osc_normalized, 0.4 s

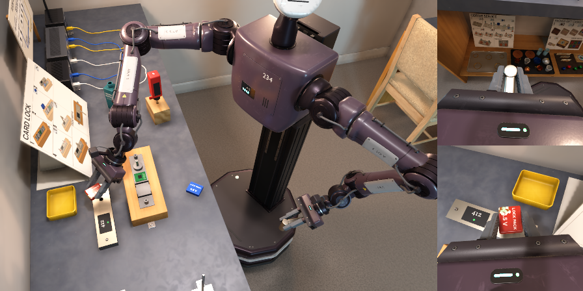R 668 -186 82, 70 1 -71, 1 -100 0, 42. L 217 291 -19, 73 -38 -57, -46 -89 0, 23. Base. Camera 814 510 1066, -46 -45 -77, -74 67 5

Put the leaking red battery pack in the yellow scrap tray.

[0.284, -0.189, -0.068, -0.003, -0.003, -0.681, 0.42, 0.000, 0.000, 0.000, 0.000, 0.000, 0.000, 1.00, 0.000, 0.000, 0.000]
